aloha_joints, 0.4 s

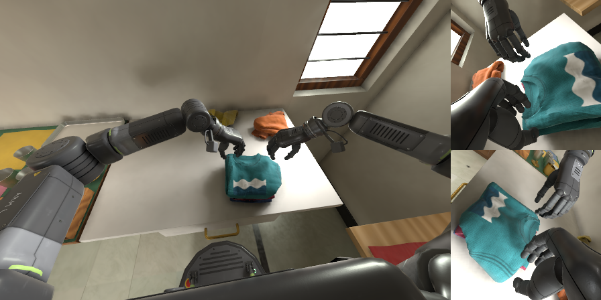R joints 78 74 -82 110 111 -58 -48, 400 -269 923, 0 0 -100, 26 96 1, 34, tips 15 22 125, 21 71 125, 4 71 125, -12 71 122, -28 73 109. L joints 78 18 -80 95 81 -60 -6, 431 -86 927, 0 1 -100, -17 99 1, 34, tips 15 -22 124, 21 -71 125, 4 -71 125, -13 -72 122, -28 -74 109. Torso joints 291. Base. Head -8 48. Camera 90 -14 1377, 63 -9 -77, -14 -99 0
[1.361, 0.317, -1.398, 1.657, 1.411, -1.044, -0.113, 0.35, 0.015, -0.022, 0.124, 0.021, -0.071, 0.125, 0.004, -0.071, 0.125, -0.013, -0.072, 0.122, -0.028, -0.074, 0.109, 1.359, 1.291, -1.438, 1.915, 1.931, -1.005, -0.834, 0.35, 0.015, 0.022, 0.125, 0.021, 0.071, 0.125, 0.004, 0.071, 0.125, -0.012, 0.071, 0.122, -0.028, 0.073, 0.109, 0.291, 0.000, 0.000, 0.000, -0.140, 0.837]

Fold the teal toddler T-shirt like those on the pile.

[1.357, 0.298, -1.401, 1.630, 1.401, -1.036, -0.117, 0.35, 0.015, -0.023, 0.124, 0.021, -0.071, 0.125, 0.004, -0.071, 0.125, -0.013, -0.072, 0.122, -0.028, -0.073, 0.109, 1.343, 1.310, -1.440, 1.916, 1.936, -1.000, -0.861, 0.35, 0.015, 0.022, 0.125, 0.021, 0.071, 0.125, 0.004, 0.070, 0.125, -0.012, 0.071, 0.122, -0.028, 0.073, 0.109, 0.291, 0.000, 0.000, 0.000, -0.141, 0.837]
